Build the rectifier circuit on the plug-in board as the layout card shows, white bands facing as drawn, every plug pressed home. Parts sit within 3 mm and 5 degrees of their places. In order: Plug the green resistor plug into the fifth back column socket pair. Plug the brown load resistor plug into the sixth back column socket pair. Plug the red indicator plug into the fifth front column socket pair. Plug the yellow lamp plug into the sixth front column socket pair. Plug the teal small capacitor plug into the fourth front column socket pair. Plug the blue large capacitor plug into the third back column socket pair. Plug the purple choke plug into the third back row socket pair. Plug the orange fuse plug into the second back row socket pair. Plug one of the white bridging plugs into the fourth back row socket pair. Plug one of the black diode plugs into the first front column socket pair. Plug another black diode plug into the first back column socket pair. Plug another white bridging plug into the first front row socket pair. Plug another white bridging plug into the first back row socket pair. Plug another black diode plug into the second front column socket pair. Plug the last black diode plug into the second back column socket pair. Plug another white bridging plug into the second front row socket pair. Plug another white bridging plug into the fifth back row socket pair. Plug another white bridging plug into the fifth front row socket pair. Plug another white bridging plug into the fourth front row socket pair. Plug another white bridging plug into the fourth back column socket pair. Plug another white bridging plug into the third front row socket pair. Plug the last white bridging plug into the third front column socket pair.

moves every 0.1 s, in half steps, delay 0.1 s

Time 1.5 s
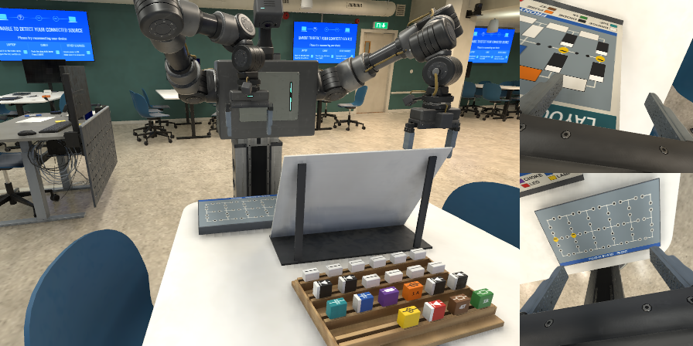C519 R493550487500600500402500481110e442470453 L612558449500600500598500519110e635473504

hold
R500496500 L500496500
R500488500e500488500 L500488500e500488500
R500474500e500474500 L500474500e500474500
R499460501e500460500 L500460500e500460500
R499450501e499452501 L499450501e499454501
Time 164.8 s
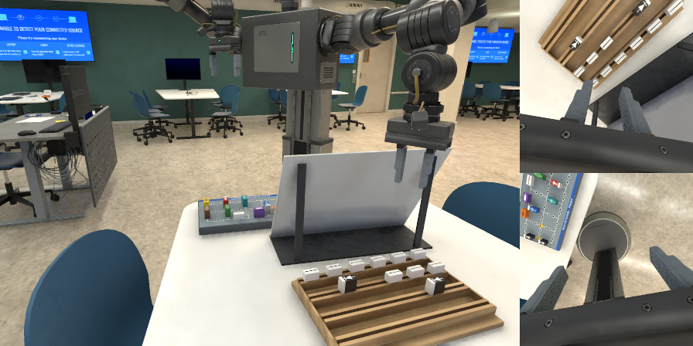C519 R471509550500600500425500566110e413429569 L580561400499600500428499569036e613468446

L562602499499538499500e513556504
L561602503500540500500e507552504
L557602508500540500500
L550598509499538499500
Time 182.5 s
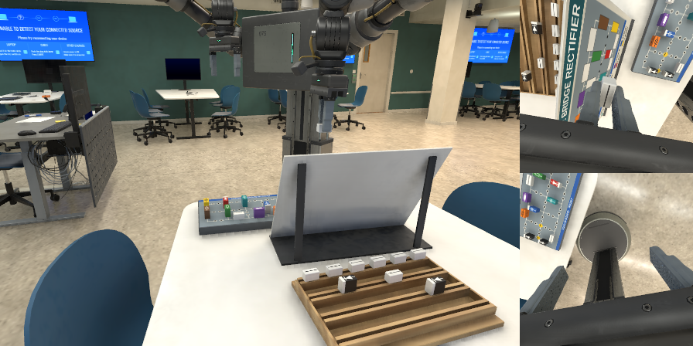C519 R471509550500600501425500566110e413429569 L540540445498600499481500598016e599451445

L481594580500500500500
L483596572
L486602567500502500500
L487604562
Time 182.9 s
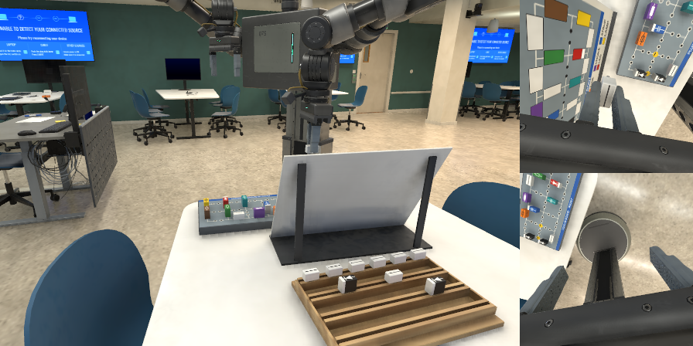C519 R471509550500600501425500566110e413429569 L537558461498600499481501598016e587460441

Re500500500 L490606557501500499500e442600491
L490608554e446606498
L489606548501500499500
L489598540
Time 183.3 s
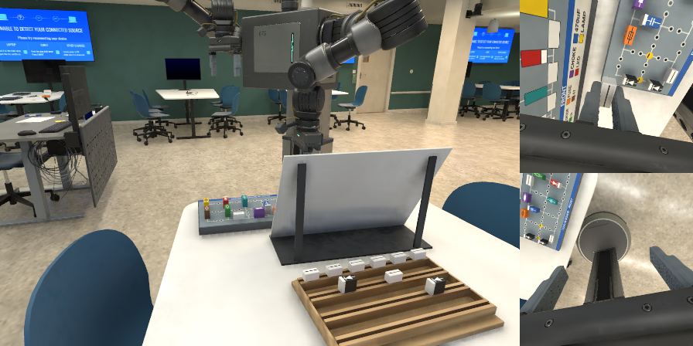C519 R470509550500600501425500566110e413429569 L535580473499600500481500598016e575479439

L492582528
L495562520499500499500
L497532511
L499512504
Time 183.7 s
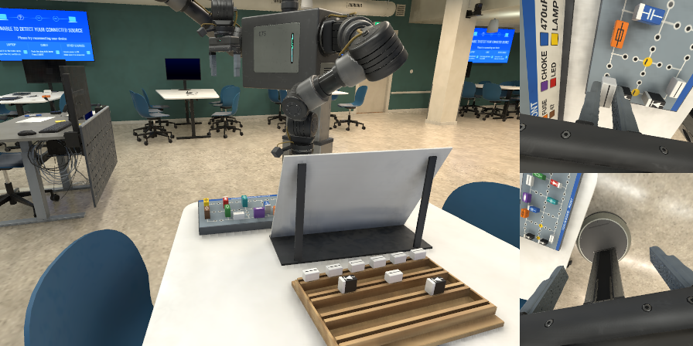C519 R470509550500600501425500566110e413429570 L533597479500600500481500598016e568494441

hold
hold
hold
hold
L500516500
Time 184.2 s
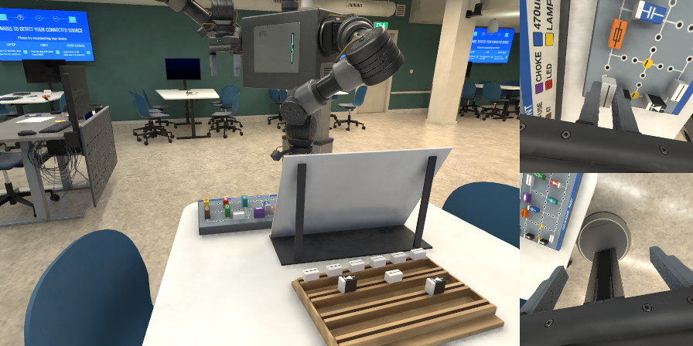C519 R471509550500600501425500566110e413429570 L533598480501600500481501598016e567495441

L499534499501500501500
L499550499
L499554499
L500548500
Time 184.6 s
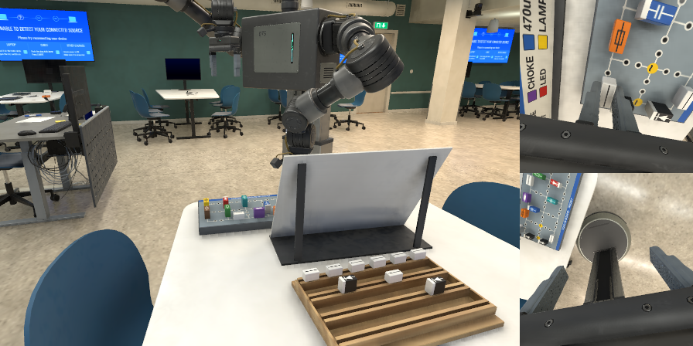C519 R471509550500600501425500566110e413429570 L532605479500600500482500598016e567499442

L500536500
L500526500e493512504
L500520500e493510504
L500516500
